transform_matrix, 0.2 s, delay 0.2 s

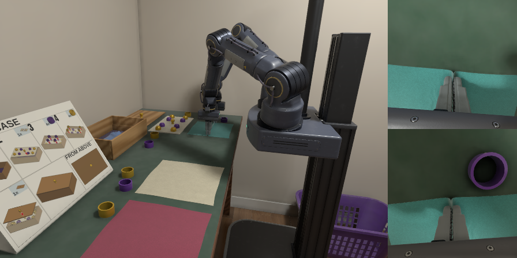R 385 -408 18, 0 0 -100, -100 0 0, 2. L 385 -185 17, 0 0 -100, 100 0 0, 2. Base. Camera 156 1084 464, 22 -92 -32, -97 -24 2
right matrix: -0.003 -1.000 -0.001 0.385 -1.000 0.003 0.002 -0.408 -0.002 0.001 -1.000 0.018; gripper: 0.002
left matrix: 0.003 1.000 0.000 0.385 1.000 -0.003 -0.002 -0.185 -0.002 0.000 -1.000 0.017; gripper: 0.002
base: 0.000 0.000 0.000

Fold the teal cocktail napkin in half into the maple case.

right matrix: -0.007 -1.000 -0.001 0.384 -1.000 0.007 0.001 -0.407 -0.001 0.001 -1.000 0.076; gripper: 0.000
left matrix: 0.003 1.000 0.001 0.384 1.000 -0.003 0.004 -0.185 0.004 0.001 -1.000 0.075; gripper: 0.000
